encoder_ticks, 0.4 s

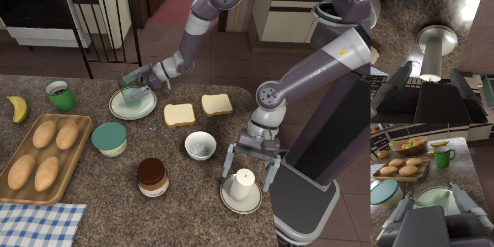R joints 57 80 30 52 -28 -52 9, 458 -654 88, 77 -52 -37, -56 -83 -1, 94. L joints -51 58 53 28 -49 42 -70, 469 -141 100, 49 19 -85, -36 93 0, 94. Torso joints 812. Camera 770 -70 644, -46 -44 -77, -69 73 0
2697,2953,2389,2639,1734,1459,2156,94,1466,2703,2654,2365,1490,2526,1252,94,812

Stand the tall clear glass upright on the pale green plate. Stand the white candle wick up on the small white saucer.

2724,2781,2486,2795,1730,1384,2117,94,1452,2581,2694,2433,1505,2542,1245,94,812
